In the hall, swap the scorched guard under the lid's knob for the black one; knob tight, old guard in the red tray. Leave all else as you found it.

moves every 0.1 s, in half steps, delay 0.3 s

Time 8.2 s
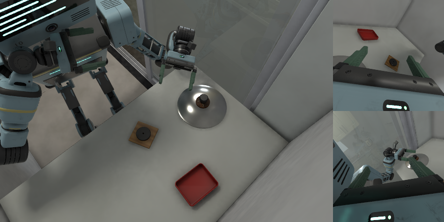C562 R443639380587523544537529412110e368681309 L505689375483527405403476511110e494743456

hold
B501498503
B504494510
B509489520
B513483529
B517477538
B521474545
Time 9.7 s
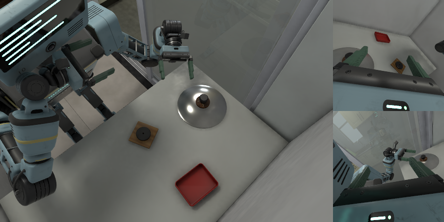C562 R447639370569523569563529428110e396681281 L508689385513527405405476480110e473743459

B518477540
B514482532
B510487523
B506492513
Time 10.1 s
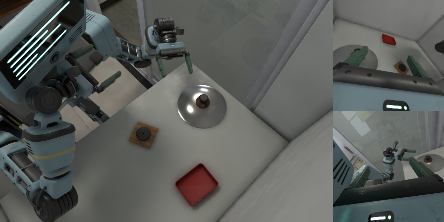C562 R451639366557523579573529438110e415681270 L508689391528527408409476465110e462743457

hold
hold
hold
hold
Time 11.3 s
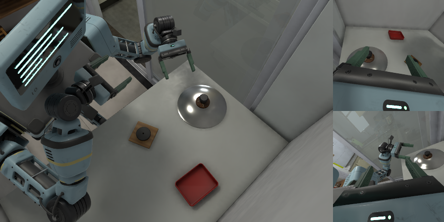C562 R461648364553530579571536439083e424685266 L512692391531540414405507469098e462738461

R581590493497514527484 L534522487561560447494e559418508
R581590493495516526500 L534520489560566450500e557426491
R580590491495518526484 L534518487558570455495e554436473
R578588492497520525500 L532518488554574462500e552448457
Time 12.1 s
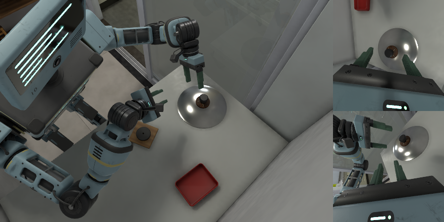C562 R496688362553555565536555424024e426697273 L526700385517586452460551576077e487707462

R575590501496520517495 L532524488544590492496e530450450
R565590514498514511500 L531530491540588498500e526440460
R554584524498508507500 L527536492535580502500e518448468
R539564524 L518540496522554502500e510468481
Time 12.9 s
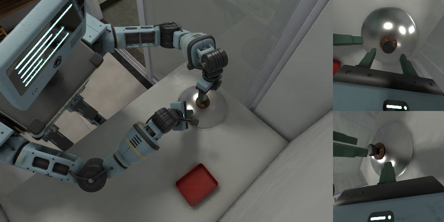C562 R524724365551568552509556418000e433703294 L538712380500600499568500574067e500688441

L499500498
R500500500
hold
R498506501 L498504501500500500492
R496518501 L496512500500498500500
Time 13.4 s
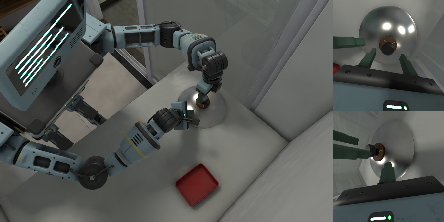C562 R524726366552568552509556418000e433704296 L539714380500600500569500572067e500687442

R496528501 L494522500500496500490e496502512
R498528501 L494532502500494500500e496494519
R498520501 L494536502e496494519
L496532501e497496514
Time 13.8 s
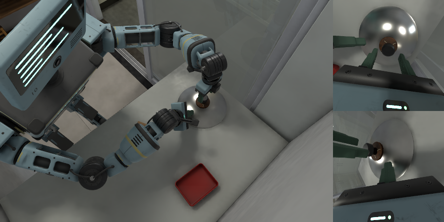C562 R524728366552568552509556418000e433705296 L538716380500600500569500573052e500688442

L498522501
hold
hold
hold
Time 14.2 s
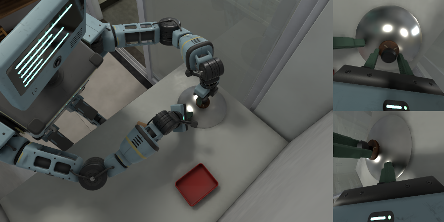C562 R524732366552568552509556418000e432707296 L537723380500600500567500574051e500687445

R500504500
R500508500
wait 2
R500512500 L502502499500500500494
hold
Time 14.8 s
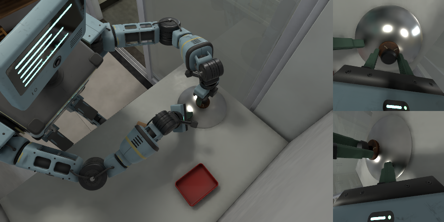C562 R524732366552568552509556418000e432708296 L537723380500600500567500574051e499687446

R500514500 L503500501
L503500501
R500516500 L503500501500500500474
L502500499
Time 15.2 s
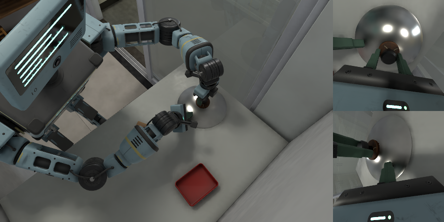C562 R524732366552567552509556418000e432708296 L537724380500600500567500574045e499687445

hold
hold
L502500499500496500500
L502500499500490500500
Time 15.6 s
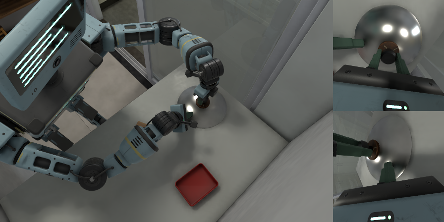C562 R524732366553567552510556418000e432708295 L537723380500600500567500574038e499687445

L502500499500488500500
hold
hold
L502500499500464500500
L502500499500426500500
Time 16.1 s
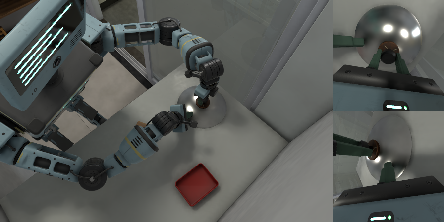C562 R524732366553567552510556418000e432708295 L537723380500600500563500577038e499687445

L502500499500404500500
L502500499502394499500
L502500499502386499500
L502500499502386499500
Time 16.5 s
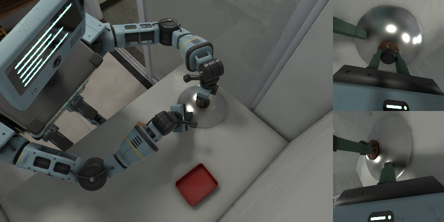C562 R524732366553567552510556418000e432708295 L537723380500600500532500595038e499688445

L503500501502386499500
L503500501503386501500
L503500501503386501500
L503500501503386501500
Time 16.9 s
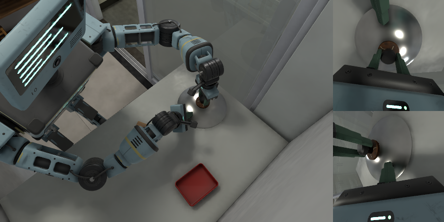C562 R524732366553567552510556418000e432708295 L537723380500600499460501592038e499689445

L501500502503386501500
L501500502503386501500
L501500502503386503500
L501500502503386503500
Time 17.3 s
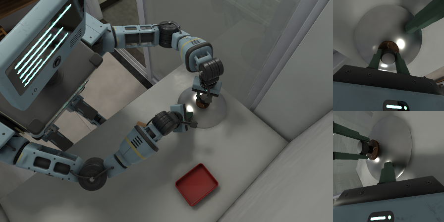C562 R524732366553567552510557418000e432708295 L537723380501600499402501519038e499691445

L500500500503386503500
L500500500501386502500
L500500500501386502500
L500500500501386502500
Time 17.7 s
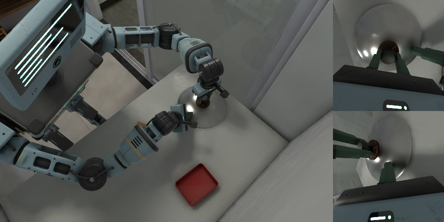C562 R524732366552567552510557418000e432708295 L537723380501600499415501447038e499692444

L500500500501386502500
L500500500501386502500e500502496
L500500500501386502500
L499500498501386502500
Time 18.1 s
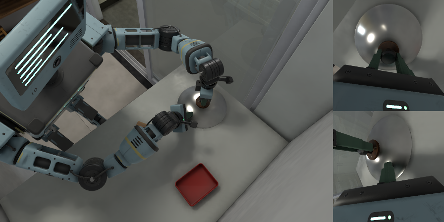C562 R524732366552567552510557418000e432708295 L537723380501600500495500400038e499694443

L499500498503386501500
L499500498503386501500
L499500498503386501500
L499500498503394501500
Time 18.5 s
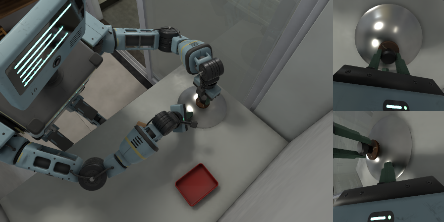C562 R524732366552567552510556418000e432708295 L537723381501600500564499423038e499696442

L499500498501432502500
hold
L501500497501496502500
hold
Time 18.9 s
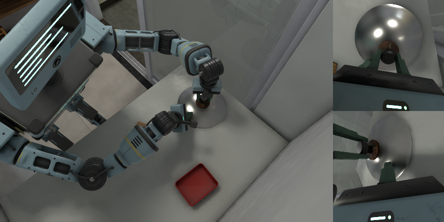C562 R524732366552567552510556418000e432708295 L537723381501600500600499503038e498698441

hold
L501500497501524502510e504482505
L501500497501550502500e506464515
L502500499501580502500e507442523
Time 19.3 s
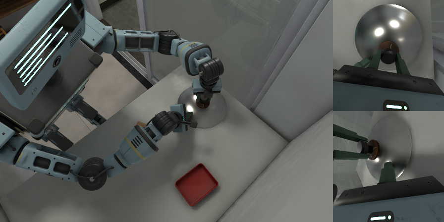C562 R524732366553567552510556418000e432708295 L537723381501600500600499508038e498699441

L501500502498604501500e506426528
L501500504498612501500e502436523
L501502504498614501500
L502502499499614503500
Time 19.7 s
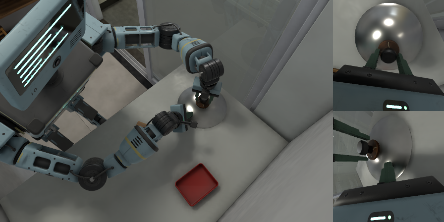C562 R524732366553567552510557418000e432708295 L537723380500600500593500463048e499692443

L500504500500614500500
L502502499500614500500e501490502
L503502501500614500500
L502498499498614501500
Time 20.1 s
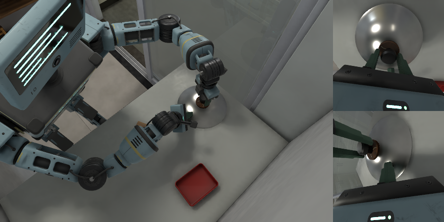C562 R524732366553567552510557418000e431708296 L537723380500600500534500406048e499683446

L500500500498614501500
L500502500498614501500
L503502501498614501500
L503500501498614501500
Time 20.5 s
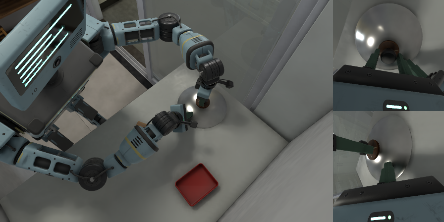C562 R524732366553567552510557418000e432708295 L537723380500600500451500413048e500682446

L502500499500614500500
L502502499500612500500
L502502499498612501500e499494503
L501502502498614501500
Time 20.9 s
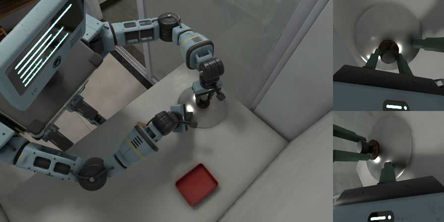C562 R524732366553567552510557418000e432708295 L537723380500600500402500480048e500682447

L501500502500614500500
L502502499500612500500
L502502499498614501500
L503502501498614501500
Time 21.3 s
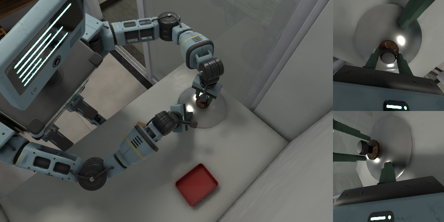C562 R524732366553567552510556418000e431708295 L537723380500600500421500561048e499681447

L501500502500614500500e502490499
L500500500500614500500
L502500499498614501500
L502502499499608503500
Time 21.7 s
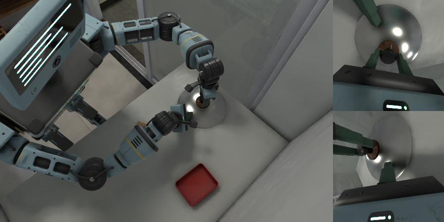C562 R524732366553567552510557418000e432708295 L537723380500600500493500600048e499682447

L502502499500572500500
hold
L501502502500504500500
hold
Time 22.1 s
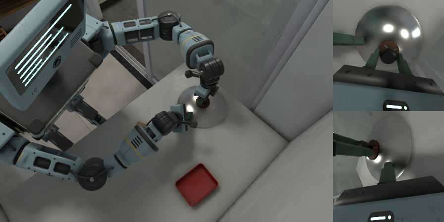C562 R524732366553567552510556418000e432708295 L537723380500600500567500574048e500681447

hold
L502500499
hold
L502500499500490500480
L502502499500470500500
L502502499500444500500
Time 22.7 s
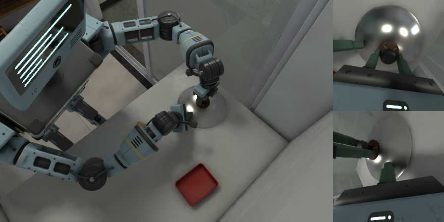C562 R524732366553567552510557418000e432708295 L537723380500600500571500571048e500681447

L502502499502414499500
L502502499502394499500
L502502499502386499500e500496500
L502502499503386501500
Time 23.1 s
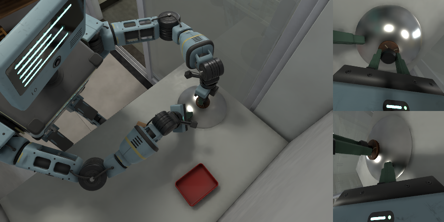C562 R524732366553567552510556418000e432708295 L537723380500600500553500585038e500681447

L502502499503386501500
L503502501503386501500
L503502501503386501500
L503502501503386501500
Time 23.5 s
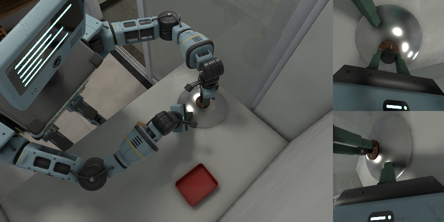C562 R524732366553567552510556418000e432708295 L537723380500600499474501597038e500681447

L502502499503386501500
L502502499503388503500e500498496
L500502500503386503500
L500502500503386503500
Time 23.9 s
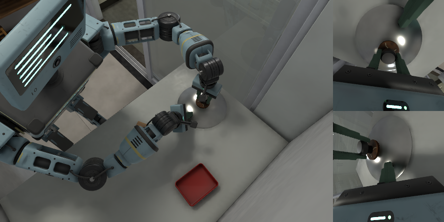C562 R524732366553567552510556418000e432708295 L537723380501600499410501544038e499682447

L500502500501388504500
L500502500501386502500
L500502500501386502500e501498497
L500502500501388502500
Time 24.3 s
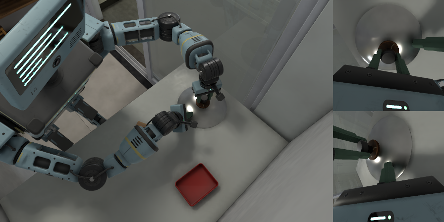C562 R524732366553567552510556418000e432708295 L537723380501600499404501472038e499682447

L500502500501386502500
L500502500501384502500
L500502500501382502500
L500502500501382502500
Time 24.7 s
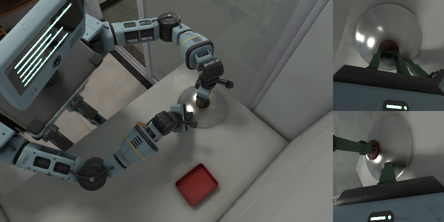C562 R524732366553567552510557418000e432708295 L537723380501600500458501409038e500682447

L500502500501382502500e500498500
L500502500501384502500
L500502500501384502500
L502502499501384502500
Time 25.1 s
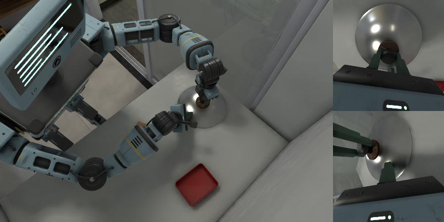C562 R524732366553567552510556418000e432708295 L537723380501600500553500415038e500683446

L502502499501410502500
L502502499501456502500
L502502499501488502500
hold
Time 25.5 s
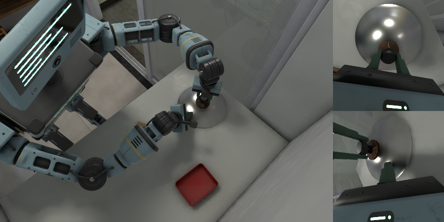C562 R524732366553567552510556418000e432708295 L537723380500600500599499485038e499684446

hold
L502502499501522502510
L502502499501548502500
L502500499500578500500
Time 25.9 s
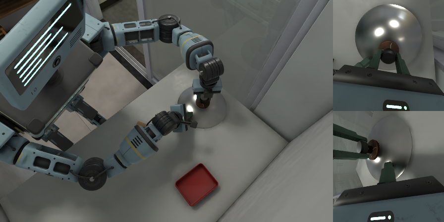C562 R524732366553567552510556418000e432708295 L537723380500600500600500505038e499684446

L500500500498604501500
L500500500498616501500e501492502
L503502501500618500500
L503502501500618500500
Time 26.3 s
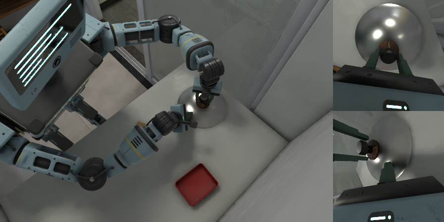C562 R524732366553567552510557418000e432708295 L537723380500600500598500481048e500684446

L502500499498618501500
L500500500498620501500
L500500500500618500500
L503502501500618500500e500494500
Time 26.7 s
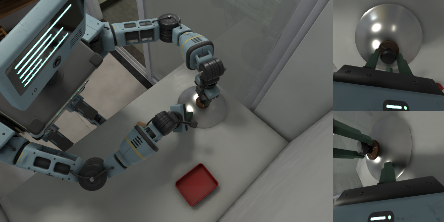C562 R524732366553567552510557418000e432708295 L537723380500600500549500413048e500683446

L502502499498620501500
L500502500498618501500
L500502500498618501500
L503500501500618500500
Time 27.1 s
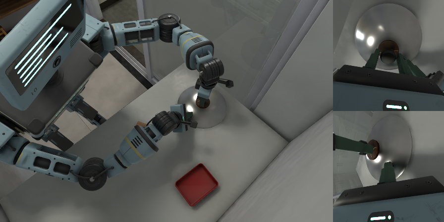C562 R524732366553567552510556418000e432708295 L537723380500600500453500412048e500682446

L503502501500620500500e502490499
L502502499498618501500
L503500501498618501500
L501500502498618501500
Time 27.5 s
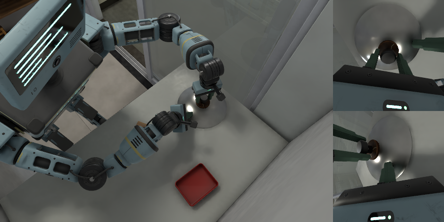C562 R524732366553567552510557418000e431708295 L537723380500600500405500470048e500682446

L500502500500620500500
L502502499500620500500
L502502499500620500500
L503500501499618503500
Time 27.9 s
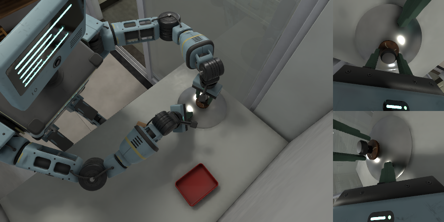C562 R524732366553567552510556418000e432708295 L537723380500600500424500564048e500681447

L503500501499618503500e500492500
L502502499498618501500
L500502500500610500500
L500502500500568500500
